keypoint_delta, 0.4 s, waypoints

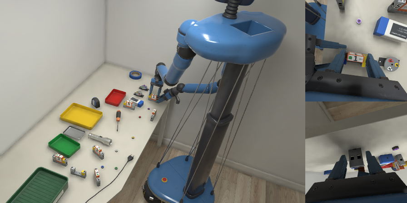R 222 1324 1779, -62 75 25, -38 0 -93, 52. L 171 1284 1788, -11 94 -31, -93 1 37, 57. Base. Camera 2158, 7 60 79, 99 -12 0

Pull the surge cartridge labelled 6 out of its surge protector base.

R525450495528508535495508462 L492457487504506532492506509 B500500500
